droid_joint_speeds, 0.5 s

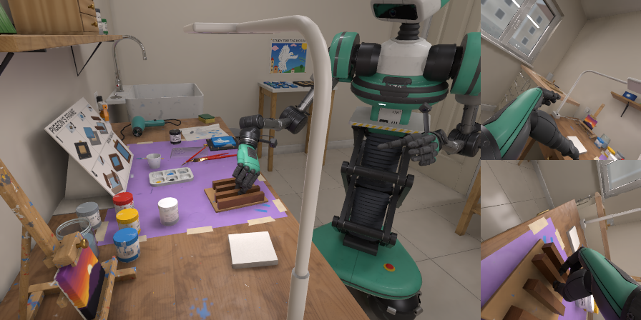R joints 25 26 2 88 42 -62 -66, 607 -349 785, 39 -31 -87, 62 78 0, 2, tips 16 35 124, 16 60 125, 7 44 68, -10 40 60, -21 40 54. L joints -11 10 -21 130 -36 -15 105, 475 43 962, 65 -75 -12, -74 -58 -35, 96, tips 15 12 123, 21 -106 124, 4 -106 125, -13 -107 122, -28 -104 102. Torso joints 225. Base. Camera 1264 32 1223, -79 -46 -41, -50 87 1

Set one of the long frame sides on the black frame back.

[0.02, 0.05, 0.03, 0.12, 0.00, -0.12, 0.09, 1.00, 0.000, 0.000, 0.000, 0.000, 0.000, 0.000, 0.000, 0.000, -0.002, 0.000, 0.000, 0.000, 0.001, -0.005, 0.001, 0.00, 0.00, 0.00, 0.00, 0.00, 0.00, 0.00, 0.00, 0.000, 0.000, 0.000, 0.000, 0.000, 0.000, 0.000, 0.000, 0.000, 0.000, 0.000, 0.000, 0.000, 0.000, 0.000, 0.000, 0.000, 0.000, 0.000]
